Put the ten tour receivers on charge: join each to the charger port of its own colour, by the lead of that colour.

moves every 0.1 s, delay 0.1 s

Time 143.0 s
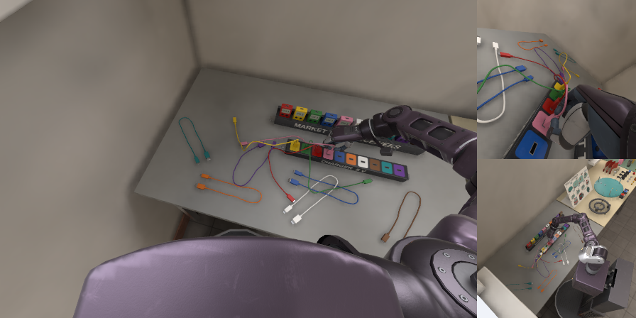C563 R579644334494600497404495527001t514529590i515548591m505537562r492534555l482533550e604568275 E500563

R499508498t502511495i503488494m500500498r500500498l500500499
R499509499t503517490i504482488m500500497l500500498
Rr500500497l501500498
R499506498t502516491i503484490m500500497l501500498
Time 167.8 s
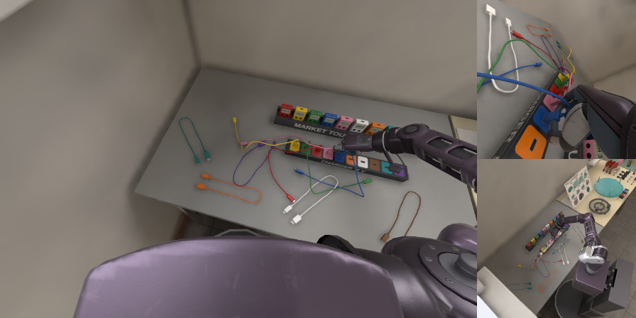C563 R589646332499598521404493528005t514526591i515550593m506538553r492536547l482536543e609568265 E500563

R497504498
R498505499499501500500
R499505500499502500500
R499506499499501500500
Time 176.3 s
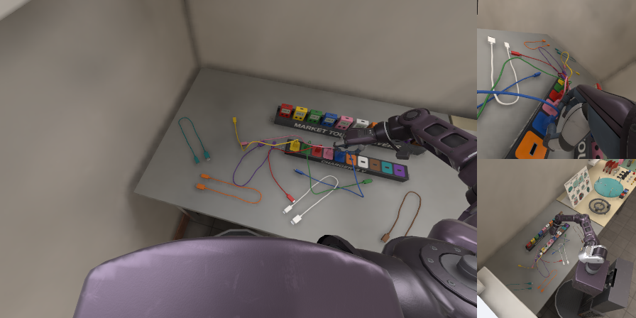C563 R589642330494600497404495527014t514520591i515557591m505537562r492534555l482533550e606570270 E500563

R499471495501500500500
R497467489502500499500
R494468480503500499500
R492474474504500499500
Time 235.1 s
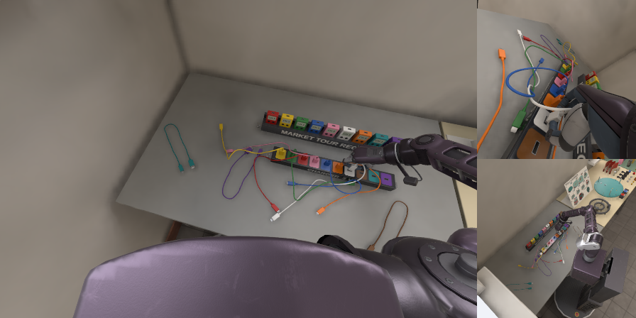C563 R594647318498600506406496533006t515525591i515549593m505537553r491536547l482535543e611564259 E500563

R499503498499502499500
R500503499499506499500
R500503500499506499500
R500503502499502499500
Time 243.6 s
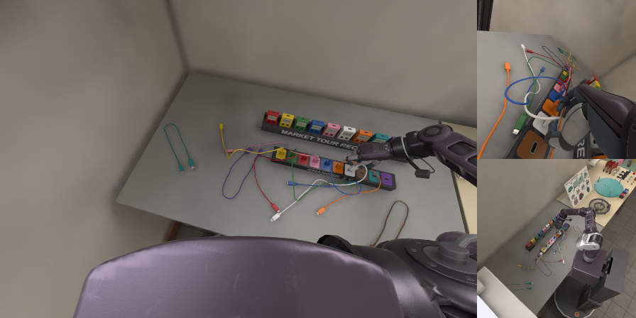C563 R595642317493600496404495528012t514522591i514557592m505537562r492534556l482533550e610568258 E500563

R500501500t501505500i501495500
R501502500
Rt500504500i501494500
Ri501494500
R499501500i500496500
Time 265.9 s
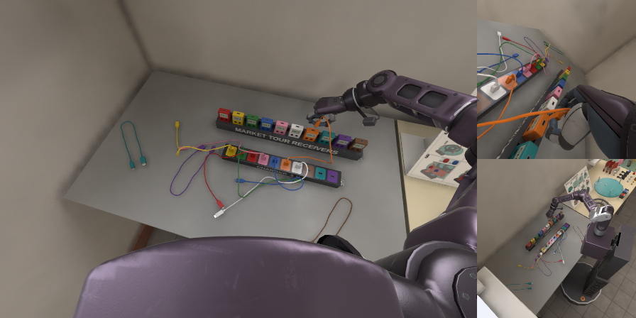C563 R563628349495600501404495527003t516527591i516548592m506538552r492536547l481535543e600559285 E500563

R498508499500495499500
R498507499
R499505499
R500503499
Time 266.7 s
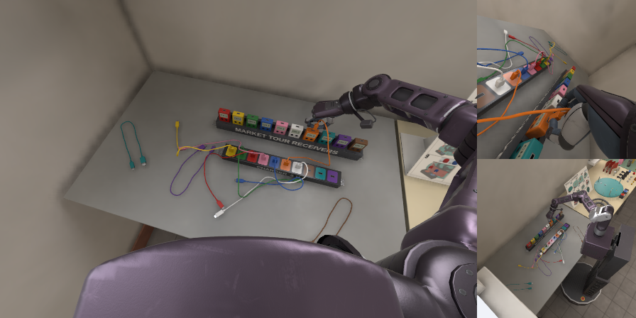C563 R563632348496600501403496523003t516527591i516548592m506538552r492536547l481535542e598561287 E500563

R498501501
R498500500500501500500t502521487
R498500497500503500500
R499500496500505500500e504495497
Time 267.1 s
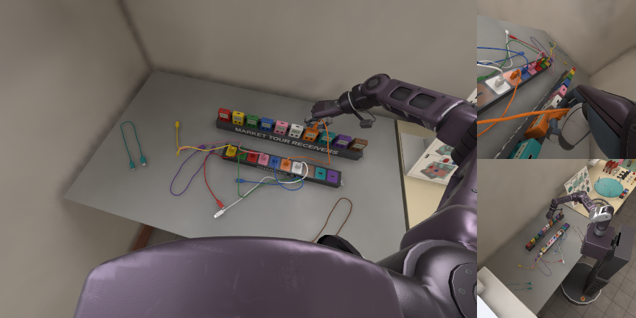C563 R563632349496600502403495522003t516528591i516548592m506538552r492536547l481535542e598561287 E500563

R500500497e503496498
R501500499500499500500
R501501500500496500500
R500501501500495500500
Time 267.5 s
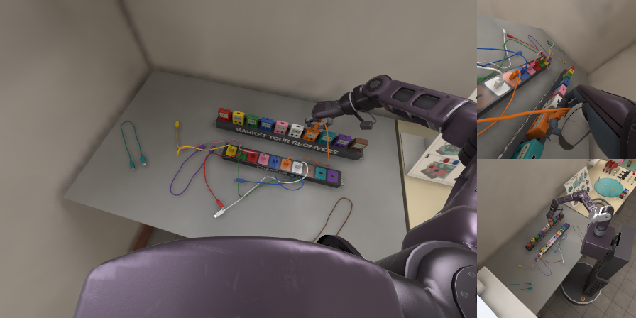C563 R563632348495600502403495524003t515528591i516549592m506538552r492536547l481535542e599560286 E500563

hold
R499502500500500499500
R499502499500502499500
R499503498
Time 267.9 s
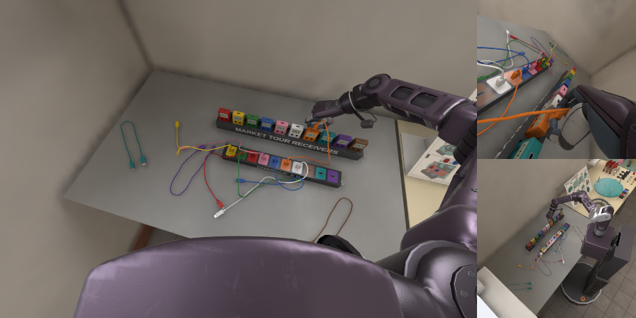C563 R563632349496600502402496521003t515528591i516549592m506538552r492536547l481535542e598561287 E500563

R499503499500501500500
R499504499
hold
hold
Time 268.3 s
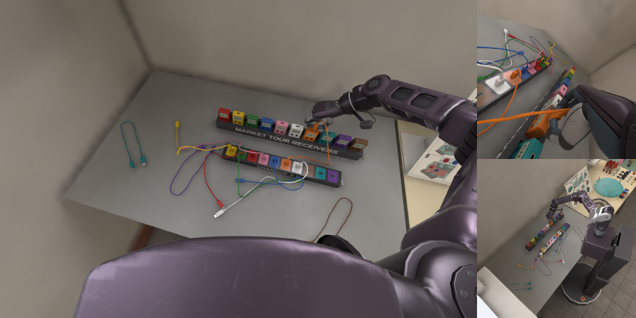C563 R563632349496600502403495523003t515528591i516549592m506538552r492536547l481535542e598561287 E500563

hold
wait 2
R499503498t503526482i505476481
R498504498t504527480i506475479
R499505499499502500500
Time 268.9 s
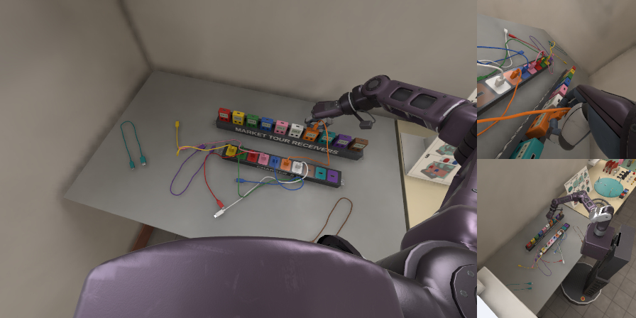C563 R563632349496600502403495523003t515528591i516549592m506538552r492536547l481535542e598561287 E500563

R499506500499503500500
R499507499500501500500
R499507497500498499500
R499507498500496499500
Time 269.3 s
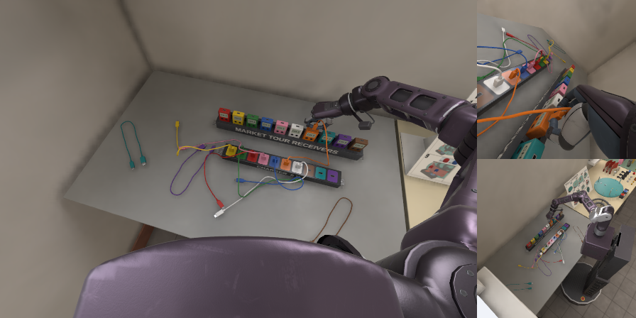C563 R563633349496600502403495525003t515528591i515549592m506538552r492536547l481535542e598561287 E500563

R499507500499495500500
R499508499499498500500
R498508498499502500500
R499507499500504500500
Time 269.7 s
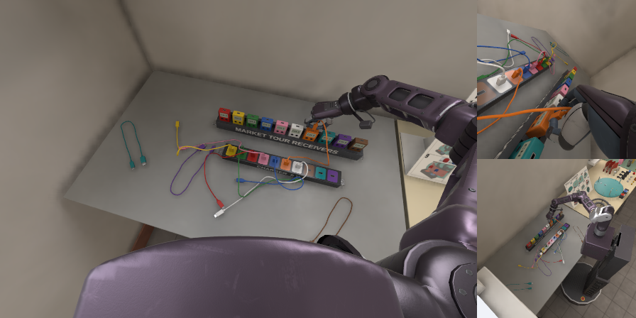C563 R563633349496600501402495521003t516528591i515549592m506538552r492536547l481535542e598562288 E500563

R500506499500504500500
R500506499500501499500
R499506499499498499500
hold
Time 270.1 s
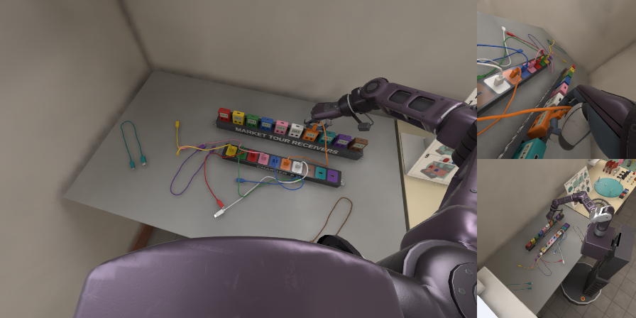C563 R563634349496600502403496524002t515528590i515549592m506538552r492536547l481535542e598562288 E500563

hold
hold
R499504499
R499503499
R499502499
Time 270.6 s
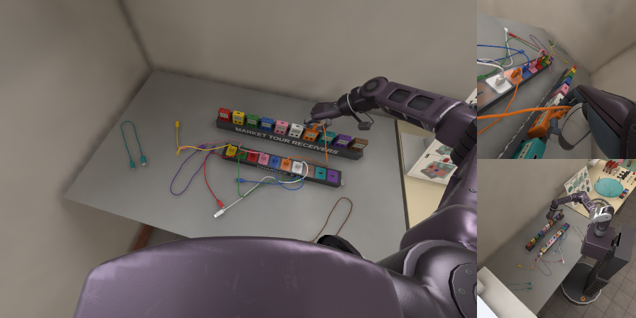C563 R563634349496600501403496523002t516528591i515549592m506538552r492536547l481535542e598562287 E500563

R499501499
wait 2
Rt501515492i503485491
Rt500500499i500499500
R499502499t500498500i500502500
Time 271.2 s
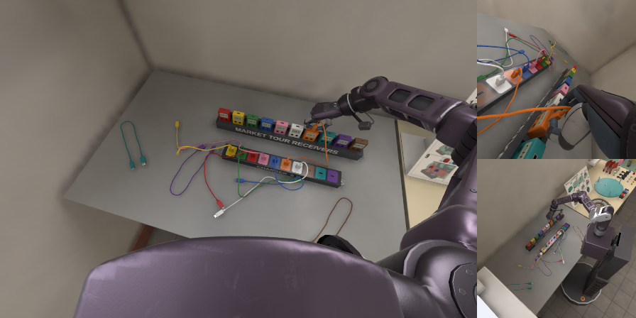C563 R563633348496600501403496523003t516528591i515549592m506538552r492536547l481535542e598561287 E500563

Rt500496500i499504500
Rt500495500i499505500
Rt500497500i500503500
Rt500499500m500499503r500500501l500500502
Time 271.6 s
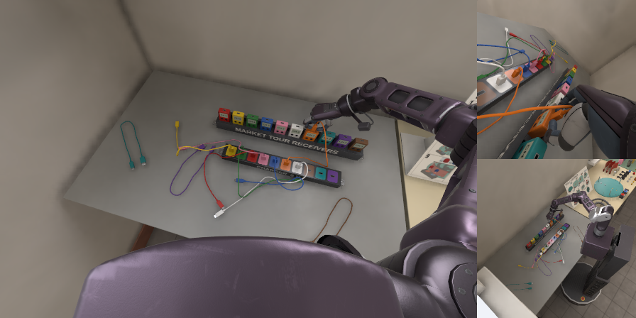C563 R563634348496600501403496523009t516524590i514554593m506538552r492536547l481535542e598562287 E500563

R499499499t499501500i500500499m500499506r500497503l500499502
Rm500499507r500499503l501498505
Rm500500506r500498505l501499503
hold
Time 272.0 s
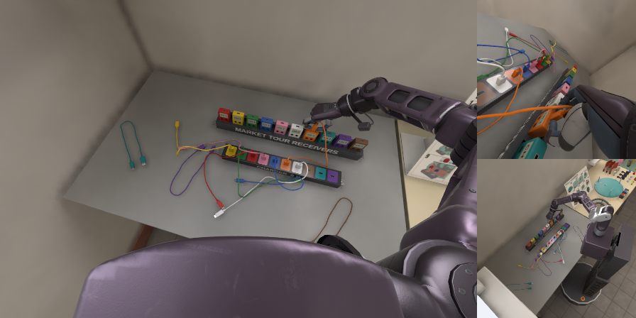C563 R563634348496600501403496523008t515524591i515554592m506536559r492535550l482533546e598562287 E500563

Rr500499504l500500501
R499499499r500500502l500500501
Rl500500501
Rl500500501
R499498500l500500502
R499497500
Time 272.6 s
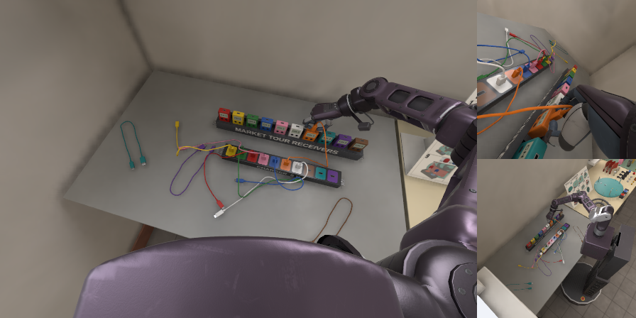C563 R563634348496600501403496523008t515524590i515554592m506537561r492534555l482533548e598562287 E500563

R499496499m500500501
R499495498r500500501
R500493498498502501500
R500490498497503502500
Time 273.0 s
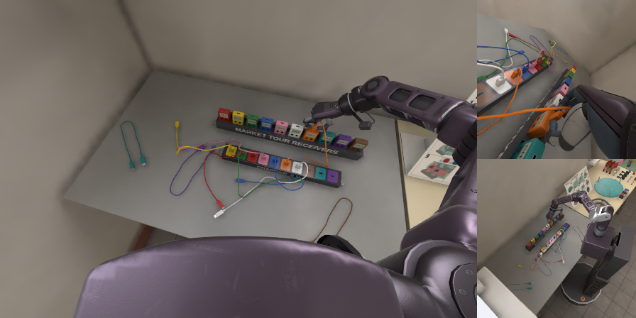C563 R563633348496600501403496523008t515525590i515554592m506537562r492534555l482533550e598561287 E500563

R500487499496504502500
R500488499497503501500
hold
hold
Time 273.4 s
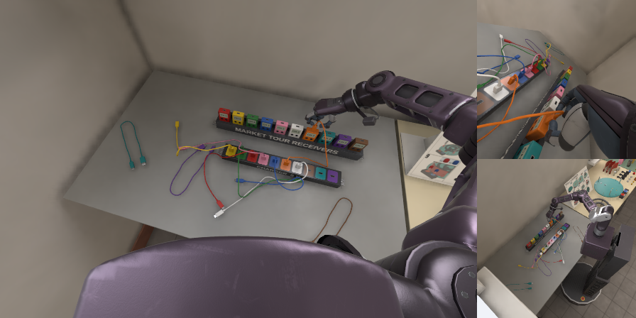C563 R563629348494600497404495527008t515525590i515554592m506537562r492534555l482533550e599559286 E500563

hold
Rt500505500i501495500
hold
R498499500t500504500i501495500
Ri500497500
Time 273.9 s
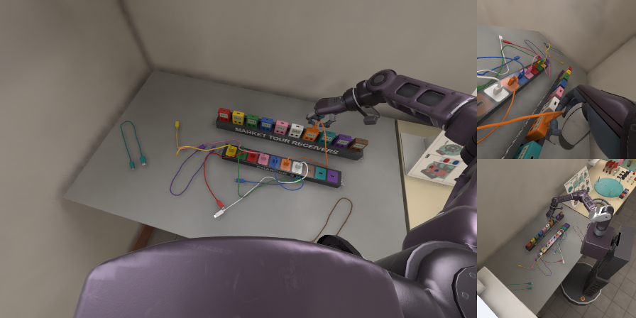C563 R563628348494600496404495528002t515528590i515550592m506537562r492534555l482533550e599559286 E500563

hold
Rt500502500
Rt500503498i501494498r500500499
Rt501509495i502489494m500500497r500500497l501500498
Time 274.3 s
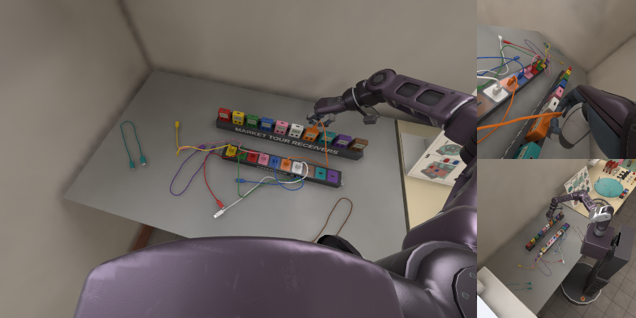C563 R563628348494600496404495528000t515530591i515548592m506537562r492534555l482533550e599559286 E500563

Rt500501500i500501500m500500501r499500500l501500500
Rr500500501
Rt499500501i498503501
R499502499i499502501r500500501l500500501
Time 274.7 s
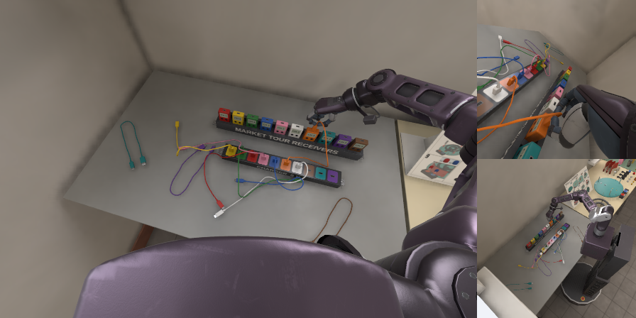C563 R563628348494600496404495528000t515531590i516547591m506537562r492534555l482533549e599559286 E500563

R499503499i499500500
hold
R499499500i500499500
R499500499
R499502498
R499504498
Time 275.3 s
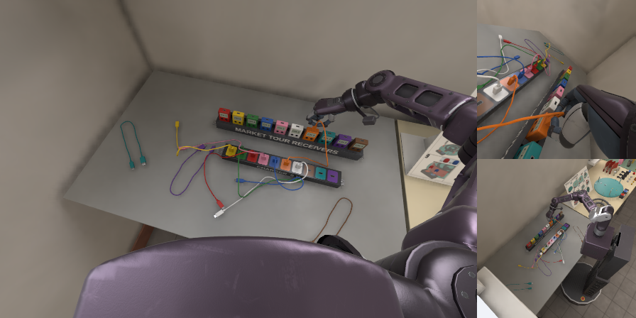C563 R563629348494600496404495528000t514531591i515548592m506537563r492534556l482533550e599560286 E500563

R499505499e498500503
Rt501500500
hold
R500505499
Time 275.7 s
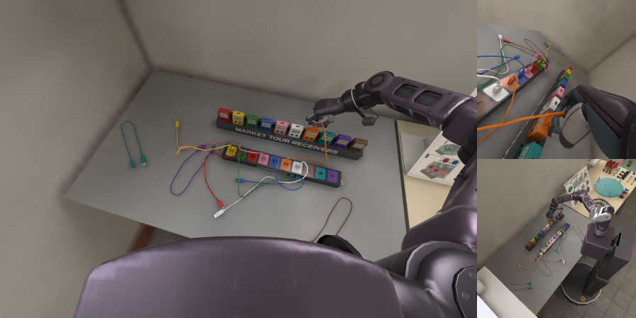C563 R563629348494600497404495528000t514532590i515548591m506537563r492534556l482533550e599559287 E500563

Rt501500501
hold
R500504499t500487502i498512501
R500502499t500485502i498514500
R500501499t500484502i498515500
R500500499t500487502i499505500
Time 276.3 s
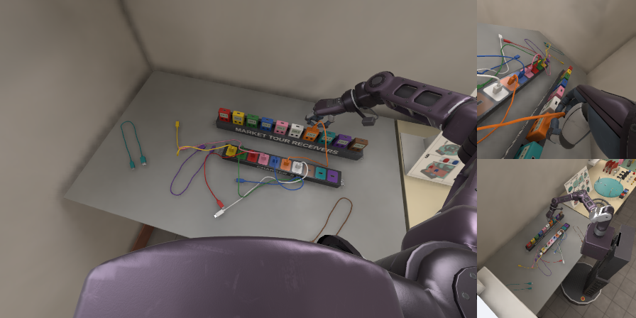C563 R563629348494600497404495528008t514526589i514556592m506537563r492534556l482533550e599559287 E500563

R500499499i500499500
R499496500t500501500i500496500
R498495499t500506500
R498494499
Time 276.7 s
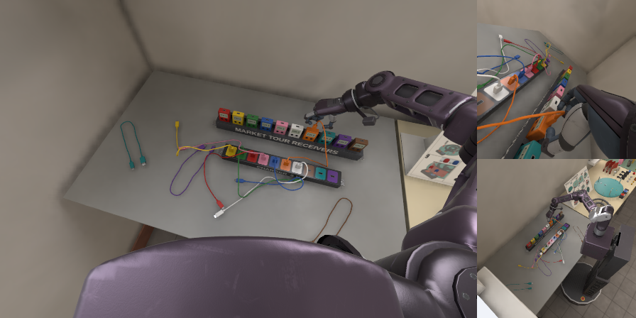C563 R563629348494600496404495528021t514514591i514560591m506537563r492534556l482533550e599559287 E500563

R499490500
R500483501
R499474498
R497467493502500500500
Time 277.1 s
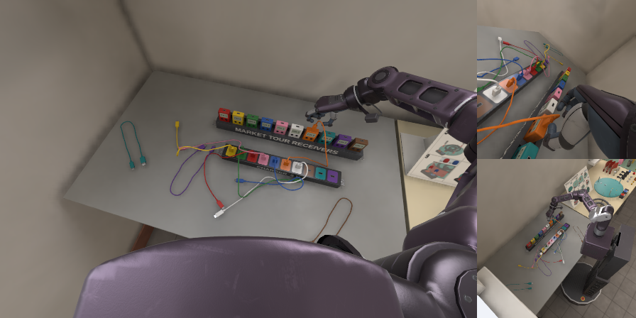C563 R563625348494600496404495528015t514520591i514558591m506537563r492534556l482533550e599557286 E500563

R495467484503500499500
R493471475504500499500
R493479476503500499500e514488478
R495489486e507493488
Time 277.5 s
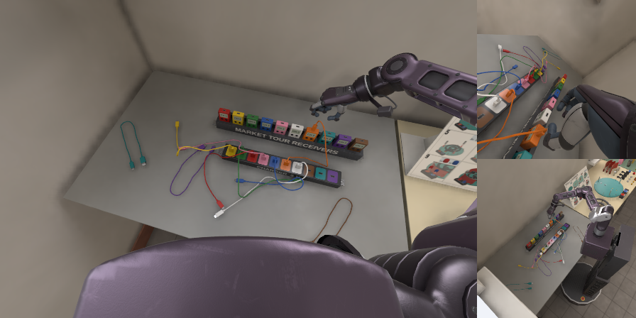C563 R562613343495600500404495528015t514520591i514558591m506537563r492534556l482533550e605551279 E500563

R497497496e502495497
Re500500499
hold
hold
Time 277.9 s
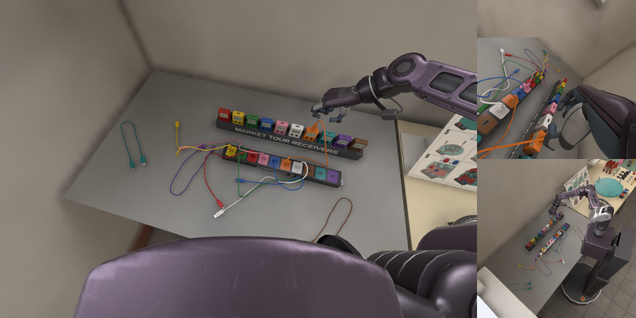C563 R561611340495600501404495527015t514520591i514558591m506537563r492534556l482533550e607549276 E500563

hold
hold
B494495500
B483485500
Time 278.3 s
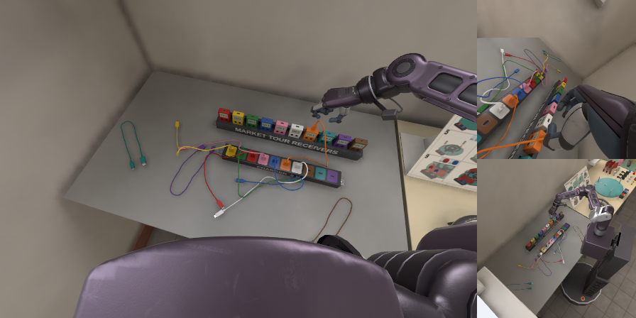C563 R561611340495600501404495527015t514520591i514558591m506537563r492534556l482533550e607550275 E500563

B472474501
B464467501
B459462500
B458462500
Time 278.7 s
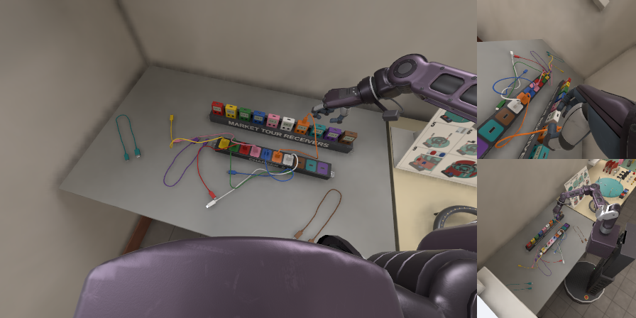C563 R561611339495600501404495527015t514520591i514558591m506537563r492534556l482533550e608550274 E500563

B461465501
B469472501
B478479500
B489490500
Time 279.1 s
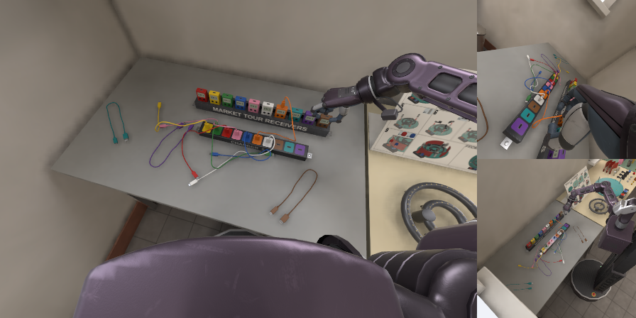C563 R560611340495600502404495527015t514520591i514558591m506537563r492534556l482533550e607550276 E500563

hold
hold
hold
hold
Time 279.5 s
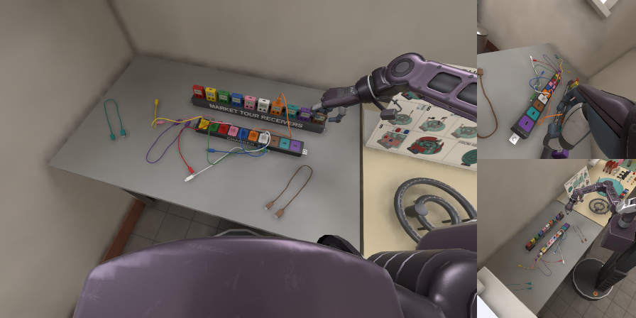C563 R560611340495600501404495527015t514520591i514558591m506537563r492534556l482533550e607550275 E500563

hold
hold
hold
hold
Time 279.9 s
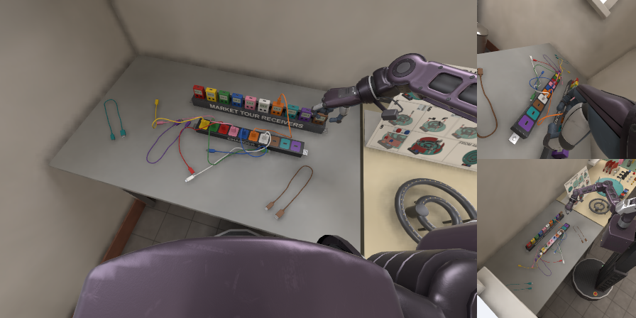C563 R561611340495600501404495527015t514520591i514558591m506537563r492534556l482533550e606550276 E500563

hold
hold
R493506486500492500500t500499499i500501500
R486513474500482500500
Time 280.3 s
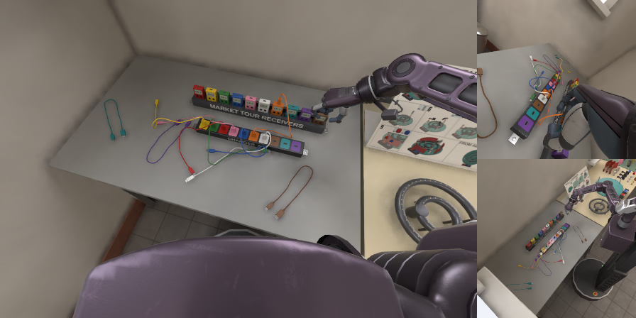C563 R561611340495600501404495527015t514520591i514558591m506537563r492534556l482533550e607550276 E500563

R481517466500471500500t500499500
R480517465500463499500
R481516466500459499500e491507515
R483515469500459500500e489505518
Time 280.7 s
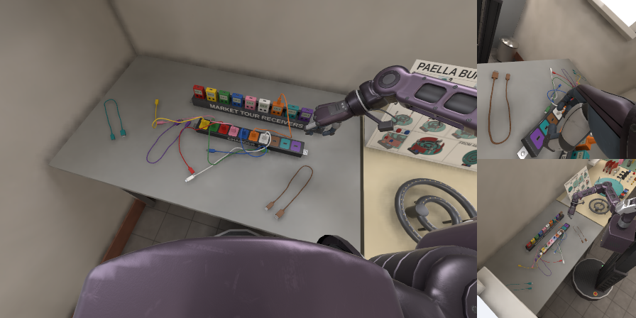C563 R555617328495600500400495493016t514519591i514559591m506537563r492534556l482533550e606553277 E500563

R484514471500459500500e487505520
R484514471500458500500e486507520
R484513472500458499500e482501525
R485513472500459499500e480491527
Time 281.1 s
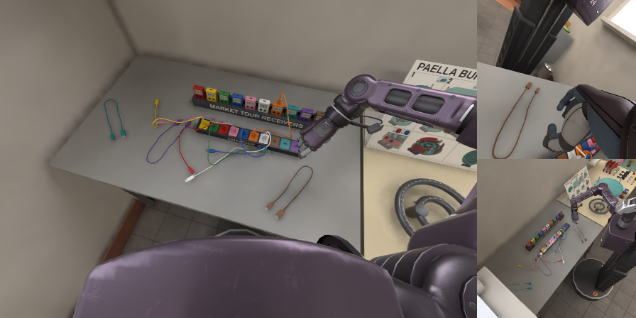C563 R548623316496600498420496440016t514519591i514559591m506537563r492534556l482533550e601555284 E500563

R486513473500459499500e477490528
R486513473500459500500e475493527
R485513472500458500500e472496527
R485513472500459500500e468494528
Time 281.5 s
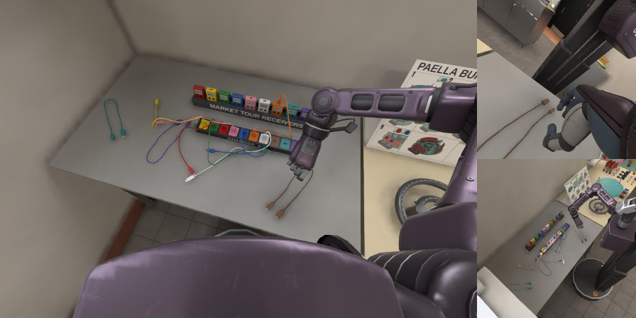C563 R543628306498600497466497406016t514519591i514559591m506537563r492534556l482533550e593552295 E500563

R485513470500459500500e467497526
R485514469500459500500e465504524
R484515467501459500500e462511522
R483518466501460500500e454512523
